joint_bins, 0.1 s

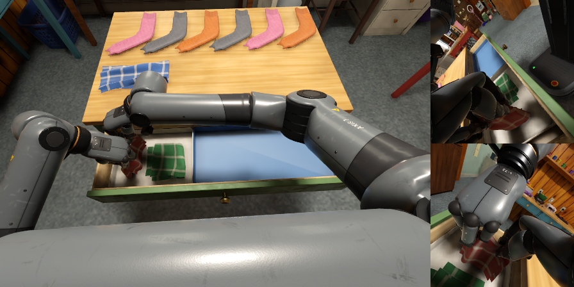R joints 59 10 -74 87 67 -46 -7, 422 257 113, -7 11 -99, 1 99 11, 0, tips 16 38 125, 24 52 125, 6 51 125, -14 43 56. L joints -20 38 1 138 66 -91 -65, 346 253 112, 12 10 -99, 0 99 10, 0, tips 16 -36 124, 24 -51 125, 6 -50 125, -14 -43 57. Torso joints 590. Base. Head -3 63. Camera 113 -3 660, 45 -3 -89, -6 -100 0

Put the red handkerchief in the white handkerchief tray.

125 133 128 132 128 131 126 0 128 128 128 128 128 128 128 128 128 128 128 128 129 128 121 129 121 130 132 0 128 128 128 128 128 128 128 128 128 128 128 128 128 128 128 128 128 128
